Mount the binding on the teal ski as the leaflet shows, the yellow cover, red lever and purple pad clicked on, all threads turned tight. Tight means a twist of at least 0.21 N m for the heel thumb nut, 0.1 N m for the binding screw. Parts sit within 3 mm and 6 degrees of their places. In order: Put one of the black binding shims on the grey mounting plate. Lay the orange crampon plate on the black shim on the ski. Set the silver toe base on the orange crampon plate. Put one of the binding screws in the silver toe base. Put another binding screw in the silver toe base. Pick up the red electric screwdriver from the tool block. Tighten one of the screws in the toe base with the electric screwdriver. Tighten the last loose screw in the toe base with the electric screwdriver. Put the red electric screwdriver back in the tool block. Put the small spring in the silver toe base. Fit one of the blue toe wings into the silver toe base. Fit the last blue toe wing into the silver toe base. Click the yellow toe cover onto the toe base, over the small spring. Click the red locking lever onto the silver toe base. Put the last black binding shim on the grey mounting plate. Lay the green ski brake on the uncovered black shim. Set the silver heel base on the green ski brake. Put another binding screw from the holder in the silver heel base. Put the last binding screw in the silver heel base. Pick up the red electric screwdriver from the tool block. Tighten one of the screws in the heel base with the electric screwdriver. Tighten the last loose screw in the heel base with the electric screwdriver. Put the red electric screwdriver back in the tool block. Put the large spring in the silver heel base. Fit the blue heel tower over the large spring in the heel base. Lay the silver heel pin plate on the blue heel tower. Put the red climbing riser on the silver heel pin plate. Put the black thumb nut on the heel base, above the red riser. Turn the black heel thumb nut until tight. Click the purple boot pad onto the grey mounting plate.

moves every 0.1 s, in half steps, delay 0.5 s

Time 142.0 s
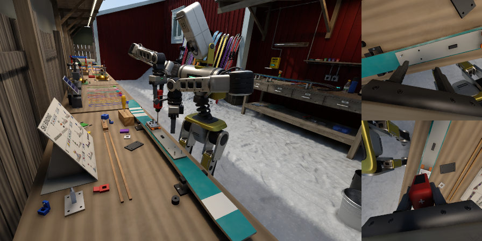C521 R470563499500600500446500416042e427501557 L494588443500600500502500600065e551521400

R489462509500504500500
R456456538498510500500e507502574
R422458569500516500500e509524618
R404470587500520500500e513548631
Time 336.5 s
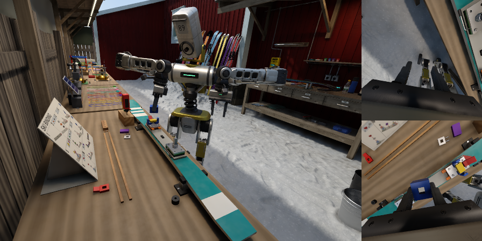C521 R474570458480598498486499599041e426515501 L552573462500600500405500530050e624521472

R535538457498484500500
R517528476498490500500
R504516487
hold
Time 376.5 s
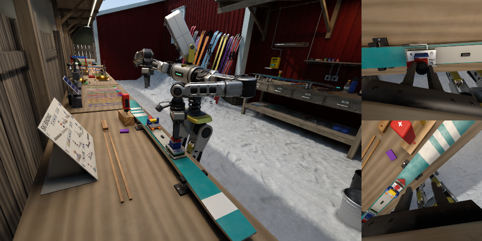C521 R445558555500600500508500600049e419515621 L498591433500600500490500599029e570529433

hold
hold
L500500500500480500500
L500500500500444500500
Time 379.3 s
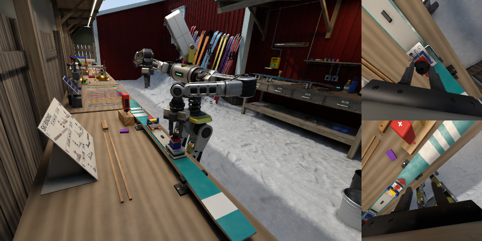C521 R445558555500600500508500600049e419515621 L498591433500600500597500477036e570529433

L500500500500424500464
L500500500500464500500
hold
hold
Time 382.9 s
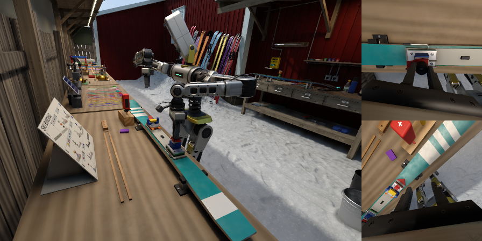C521 R445558555500600500508500600049e419516621 L498591433500600500487500599029e570529433

L500500500500498500507
hold
hold
L500500498500480500500
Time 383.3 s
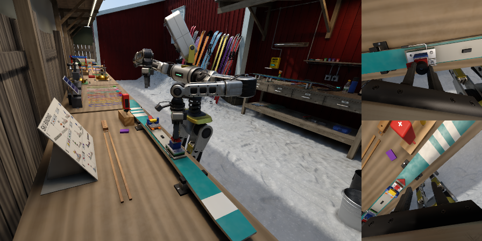C521 R445558555500600500508500600049e419516621 L498591433500600500492500600029e570529433

L500500498500444500500
L500500500500412500500
L500500502500392500500
L500500500500382500500
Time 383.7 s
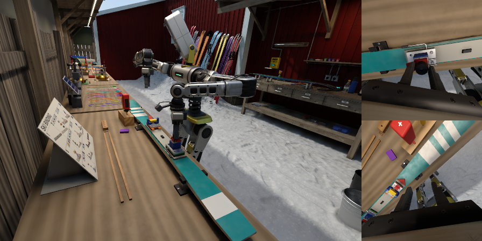C521 R445558555500600500508500600049e419516621 L498591433500600500491500600036e570529433

L500500500500378500500
L500500500500378500500
L500502500500378500500
L500502500500378500500
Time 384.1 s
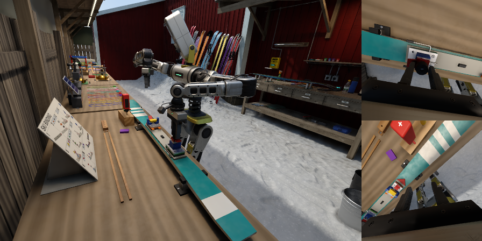C521 R445558555500600500508500600049e419516621 L498591433500600500447500585036e570529433

L500500500500378500500
L498498500500378500500
L500500500500378500500
L500500500500378500500
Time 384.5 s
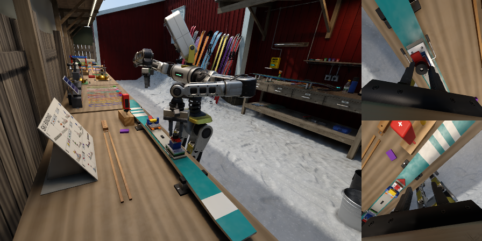C521 R445558555500600500508500600049e419516621 L498591433500600500401501512036e569529433

L500500500500378500500
L500500500500378500500
L500500500500378500500
L500500500500378500500
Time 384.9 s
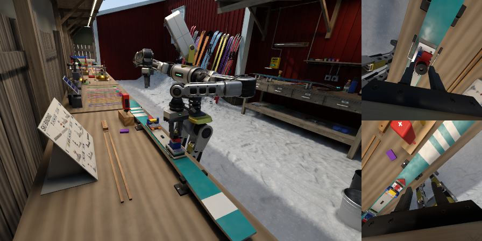C521 R445558555500600500508500600049e419516621 L498591433501600500428501430036e569529433

L500500500500378500500
L500500500500378500500
L500500500500378500500
L500500500500378498500
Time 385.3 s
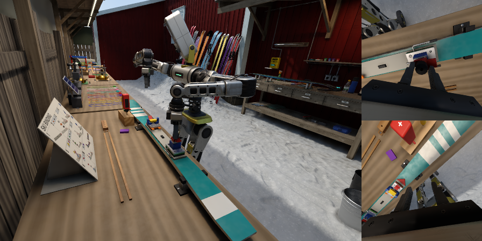C521 R445558555500600500508500600049e419516621 L498591433500600501521501402036e569529433

L500500500500378498500
L500500500500378500500
L500500500500378500500
L502500500500386500500
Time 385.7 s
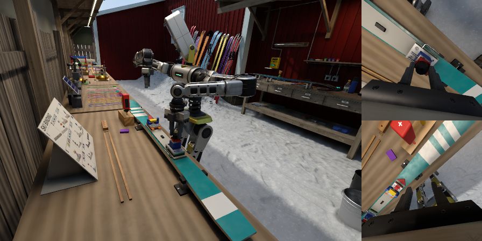C521 R445558555500600500508500600049e419516621 L498592433500600501590501456036e570528433

L502500500500398500500
L500500500500426500464
L500500500500464500500
L500500500500490500500
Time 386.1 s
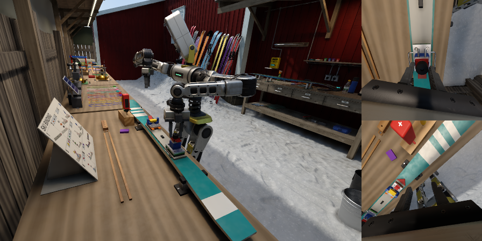C521 R445558555500600500508500600049e419516621 L498591433500600500595500532036e570528433

hold
L498500500500520500500
L498500500500556500500
L498500500500590500500
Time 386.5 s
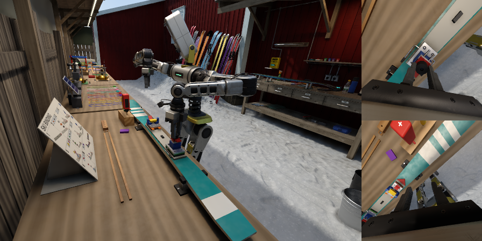C521 R446558555500600500508500600049e419516621 L498591433499600500556500583029e570528433

L500500500500610500500
L500500500500618500500
L500500500500622500500
L500500500500622500500
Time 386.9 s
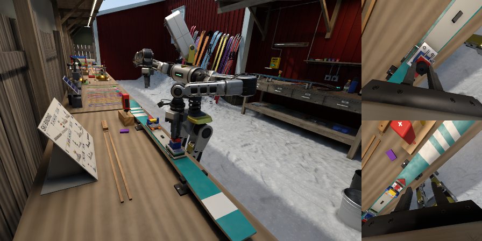C521 R446558555500600500508500600049e419516621 L498591433500600500564500577029e570528433

L500500500500622500500
L500500500500622500500
L500500500500622500500
L500500500500622500500
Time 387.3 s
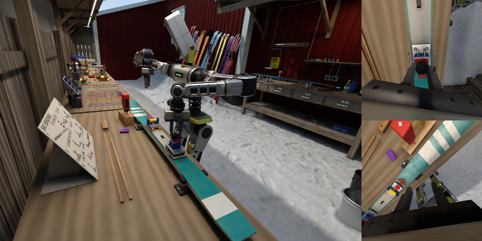C521 R445558555500600500508500600049e419516621 L498591433500600501600500496029e570528433

L500500500500622500500e502506498
L500500500500622500500
L500500500500622500500
L502500500500622500500
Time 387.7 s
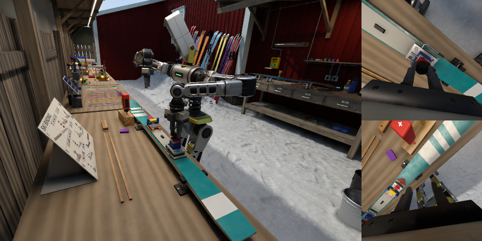C521 R445558555500600500508500600049e419516621 L498592433500600500559500419029e569528433

L502500500500622500500
L502500498500622500500
L500500498500622500500
L500500498500622500500
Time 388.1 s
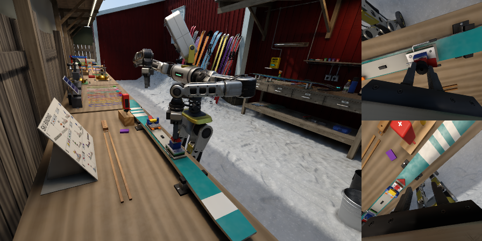C521 R445558555500600500508500600049e419516621 L498592433501600500485500401029e569529433

L500500498502622500500
L500500498502622500500
L500500498500622500500
L500500498500622500500
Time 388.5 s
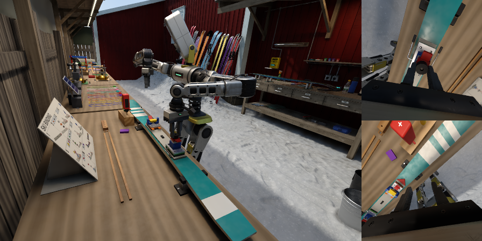C521 R445558555500600500508500600049e419516621 L498592433500600500408500460029e569529433

L500502498500622500500
L500502498500614500500
L500502498500604500500
L500500498500576500500
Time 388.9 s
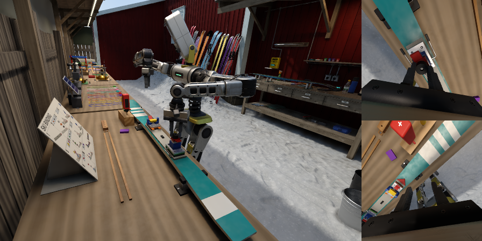C521 R446558555500600500508500600049e419516621 L498592433500600500407500536029e569529433

L498500498500536500500
hold
hold
L498500498500500500510
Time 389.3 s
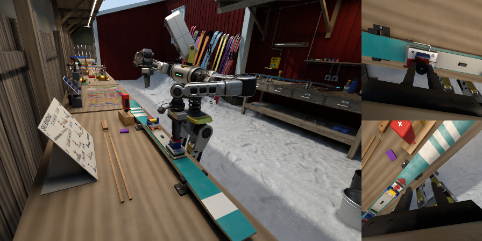C521 R446558555500600500508500600049e419516621 L498592433500600500475500597029e570528433

L500500498500500500507
hold
hold
L500500502500494500500
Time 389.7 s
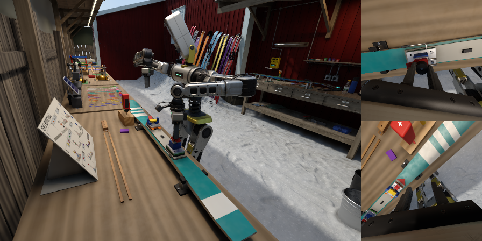C521 R446558555500600500508500600049e419516621 L498592433500600500491500600029e570528433

L498500502500474500500
L500500500500450500500
L500500500500418500500
L500500500500392500500
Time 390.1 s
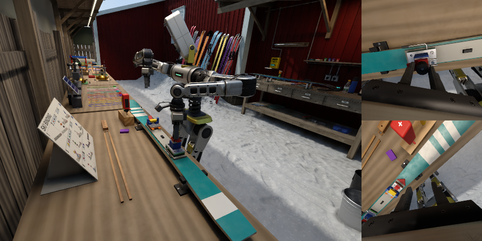C521 R445558555500600500508500600049e419516621 L498592433500600500491500600036e570528433

L500502500500382500500
L500502500500380500500
L500500500500378500500
L500500500500378500500
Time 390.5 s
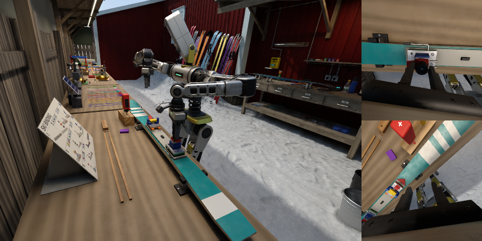C521 R445558555500600500508500600049e419516621 L498592433500600500457500590036e569528433

L500500500500378500500
L498500500500380500500
L500500500500380500500
L500500500500378500500
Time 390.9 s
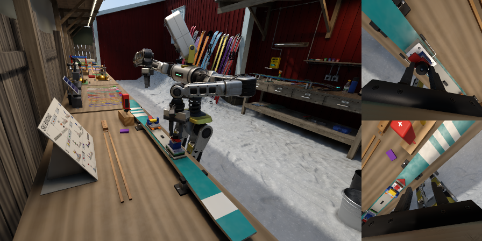C521 R445558555500600500508500600049e419516621 L498592433501600500406501535036e569528433

L500500500500378500500
L500500500500380500500e502506500
L500500500498380500500
L500498500498378500500
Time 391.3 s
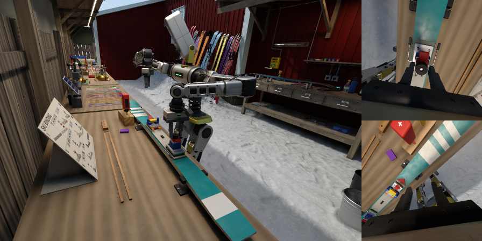C521 R445558555500600500508500600049e419516621 L498592433501600500414501449036e569529433

L500500500500378500500
L500500500502384500500
L500500500500404500500
L500500500500430500465
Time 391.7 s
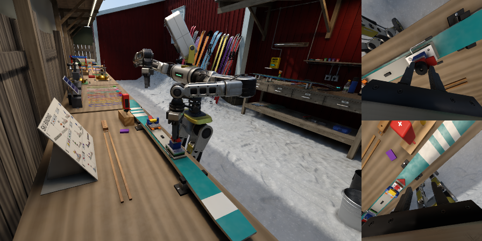C521 R445558555500600500508500600049e419516621 L498592433500600501485501401036e569529433

L500500500500462500500
hold
hold
L500500500500504500500
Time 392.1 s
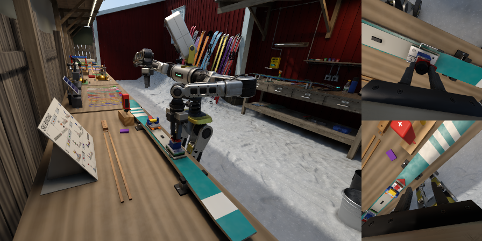C521 R445558555500600500508500600049e419516621 L498592433500600501571500429036e570529433

L500500500500526500500
L500500500500554500500
L500500500500586500500
L500500500500608500500
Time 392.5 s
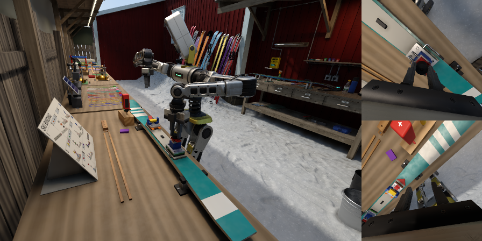C521 R445558555500600500508500600049e419516621 L498592433500600500582500442029e570529433

L500500500500618500500
L500500498500622500500
L500500498500622500500
L500500498500622500500
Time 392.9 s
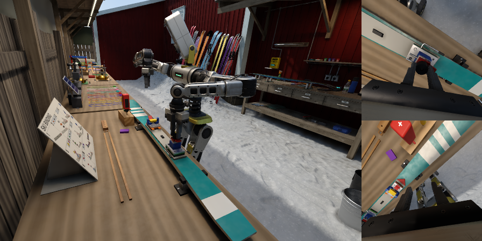C521 R445558555500600500508500600049e419516621 L498592433500600500555500416029e570529433

L500500498500622500500
L500500498500622500500
L500500498500622500500
L500500498500618500500
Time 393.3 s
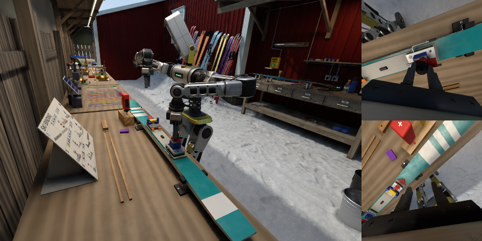C521 R445558555500600500508500600049e419516621 L498592433500600501481501402029e569529433

L500500498500598500500
L500500498500572500500
L500500498500540500500
hold
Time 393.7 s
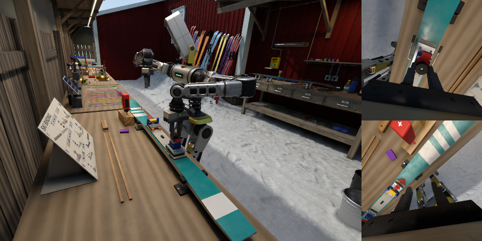C521 R446558555500600500508500600049e419516621 L498592433501600500412501453029e569529433

hold
L500500498500500500500
hold
L500500498500504500500
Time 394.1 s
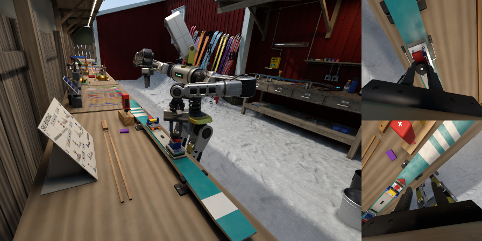C521 R445558555500600500508500600049e419516621 L498592433501600500401501517029e569529433

L500500498500524500500
L500500498500542500500
L500500498500532500500
hold
hold
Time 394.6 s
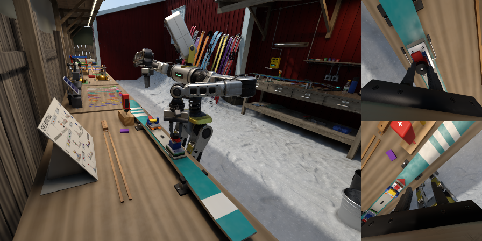C521 R445558555500600500508500600049e419516621 L498592433501600500402501519029e569529433

L500500498500526500500
L500500498500546500500
L500500498500536500500
hold
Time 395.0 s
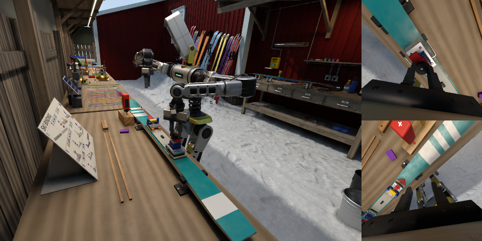C521 R445558555500600500508500600049e419516621 L498592433501600500408501539029e569529433

hold
hold
L500500498500500500500
L500500498500496500512
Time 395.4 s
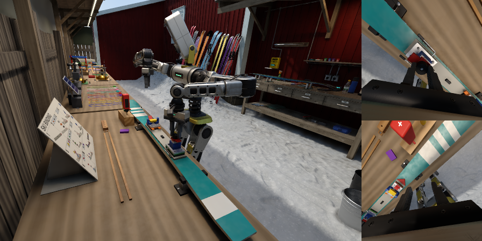C521 R445558555500600500508500600049e419516621 L498592433501600500417500556029e569529433

hold
hold
hold
L500498500
L500492500
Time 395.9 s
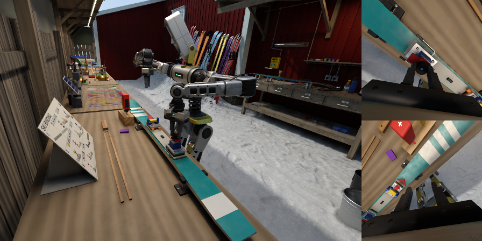C521 R445558555500600500508500600049e419516621 L498592433500600500418500557031e569529433

L500484500500498500500
L498466502500490500500
L495448507500476500500
L479436523500454500500
L459436540500438500528
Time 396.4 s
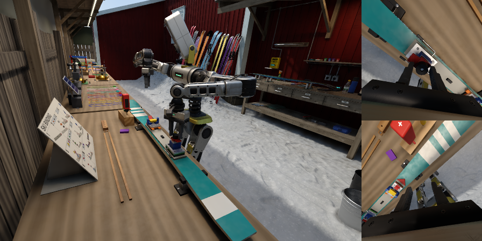C521 R445558555500600500508500600049e419516621 L498591433500600500417500556041e569529433

L444458552500430500500
L437484561500426500500e398576479
L435502563500424500500e403540486
L435510563500424500500e410516491
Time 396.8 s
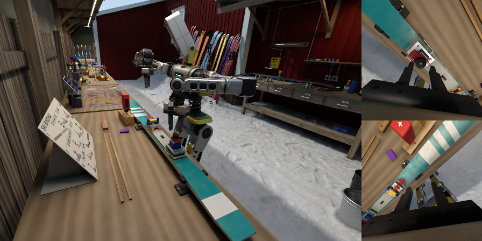C521 R446558555500600500508500600049e419516621 L496581435500600500408500540041e568531432

L439518560500424500500e421502494
L441522558500424500500e425492498
L443524556502424500500e430490501
L444526554502424502500e434486504
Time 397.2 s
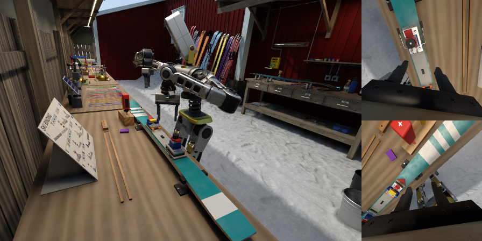C521 R445558555500600500508500600049e419516621 L484576447500600500401500488069e548546428

L446528551500424502500e437498508
L446528551500424502500e433512515
L448530553500426500500e432512519
L448532551500426500500e434504521
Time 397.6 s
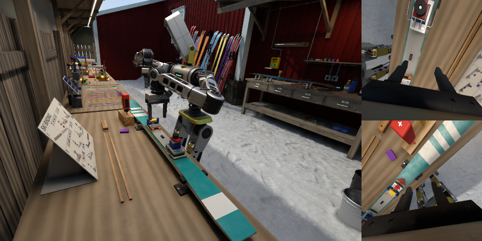C521 R445558555500600500508500600049e419516621 L472579459501600500418501443069e535546427

L448532551500424500500
L448532551500424502500
L448532551500424500500
L448532551500424500500
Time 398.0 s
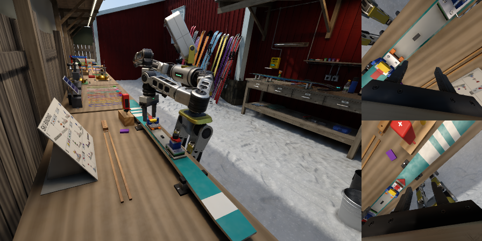C521 R445558555500600500508500600049e419516621 L461585470500600500460500408069e520546429

L448534551500424500500
L448536551500426502500
L446536551500426502500
L446538553500424500500
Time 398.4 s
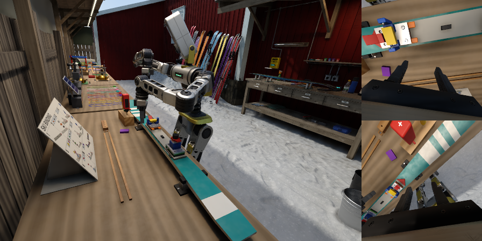C521 R445558555500600500508500600049e419516621 L450593481500600500515500401069e506549435

L445538556500424500500
L443538556498426500500
L441540558500426502500
L439538560500428502500
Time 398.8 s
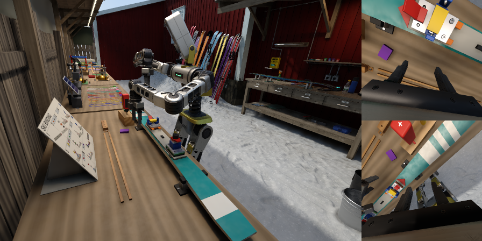C521 R445558555500600500508500600049e419516621 L439600492500600500564500424069e494554444

L445534556500438500500
L452528547500448500500
L466518533500464502500
L478508521500478502500
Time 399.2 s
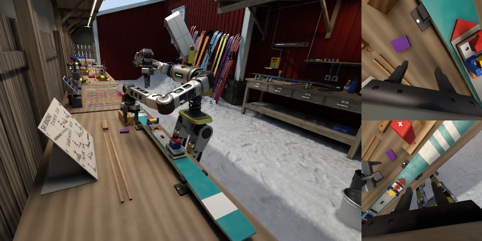C521 R445558555500600500508500600049e419516621 L425609506501600500597500476069e481561461

L489502509
hold
hold
L500498500500500500500
